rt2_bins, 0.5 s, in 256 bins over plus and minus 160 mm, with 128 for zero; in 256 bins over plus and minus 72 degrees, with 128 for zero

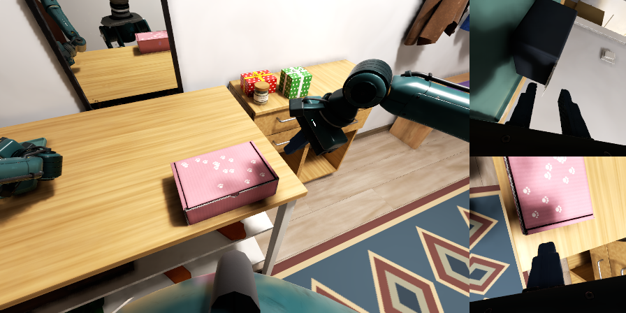R 488 -131 962, 24 38 -89, 86 35 38, 0. L 553 658 885, 35 93 -14, -9 18 98, 30. Base. Head 0 45. Camera 110 0 1313, 71 0 -71, 0 -100 0

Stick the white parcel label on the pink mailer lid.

0 128 128 128 128 128 128 255 134 147 126 128 128 128 185 128 128 128 128 128
